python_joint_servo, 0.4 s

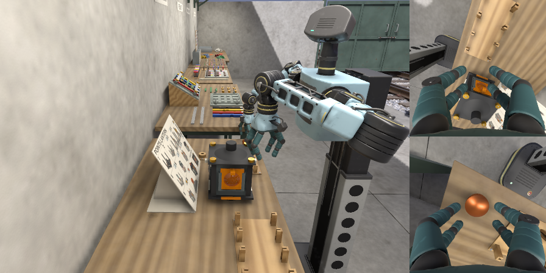R joints 76 107 -107 125 -105 63 85, 277 -434 58, 0 1 -100, -44 90 1, 57, tips 19 -37 131, 19 36 131, -19 36 131, -19 -36 131. L joints 114 84 -93 134 107 -103 -105, 325 287 297, -1 0 -100, 93 38 -1, 38, tips 19 27 131, 19 -27 131, -19 -26 131, -19 27 131. Torso joints 738. Base. Camera 492 1059 676, 2 -92 -39, -100 -2 0
right.servo_j([1.322, 1.860, -1.867, 2.177, -1.829, 1.093, 1.482])
right.gripper.move(0.057)
right.move_thumb(0.019, -0.037, 0.131)
right.move_index(0.019, 0.036, 0.131)
right.move_middle(-0.019, 0.036, 0.131)
right.move_ring(-0.019, -0.036, 0.131)
left.servo_j([1.981, 1.462, -1.617, 2.346, 1.867, -1.797, -1.837])
left.gripper.move(0.038)
left.move_thumb(0.019, 0.027, 0.131)
left.move_index(0.019, -0.027, 0.131)
left.move_middle(-0.019, -0.026, 0.131)
left.move_ring(-0.019, 0.027, 0.131)
torso.move(0.738)
base.move(0.000, 0.000, 0.000)

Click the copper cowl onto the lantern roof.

right.servo_j([1.307, 1.849, -1.885, 2.158, -1.844, 1.062, 1.494])
left.move_thumb(0.019, 0.028, 0.131)
